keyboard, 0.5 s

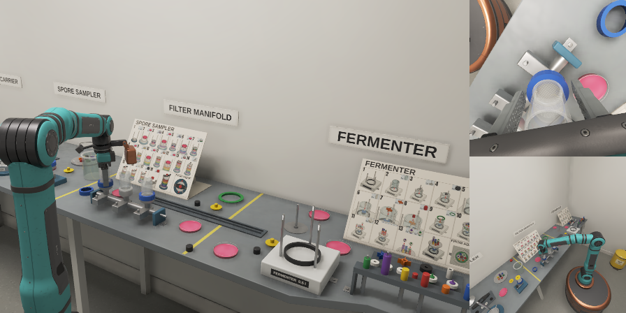R -501 633 1499, 0 100 0, -38 0 93, 70. Base. Camera 745, 1 33 94, 100 -3 0

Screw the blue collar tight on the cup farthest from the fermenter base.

> w1 q31 x40
